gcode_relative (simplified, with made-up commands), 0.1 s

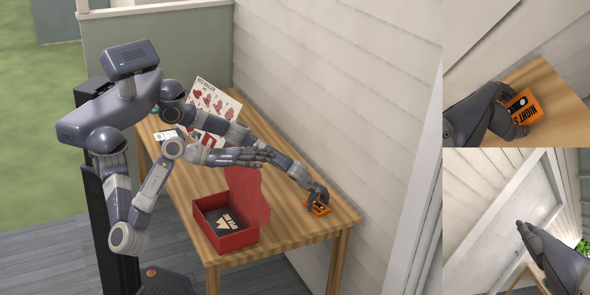R 557 -168 1262, 62 17 -76, 74 20 65, 30, tips 55 104 74, 27 144 97, 4 154 102, -17 145 98, -39 121 87. L 677 366 797, 0 0 -100, -60 -80 0, 63, tips 17 -9 125, 21 -87 126, 4 -87 125, -13 -87 121, -28 -82 109. Base. Camera 957 -1281 2085, -34 78 -52, 91 40 0

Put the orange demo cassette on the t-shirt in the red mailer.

T2 G91 G1 X0.0 Y0.0 Z0.0 A0.0 B0.0 C0.0 S49.0
T2 M100 (thumb) -1.2 0.7 0.2
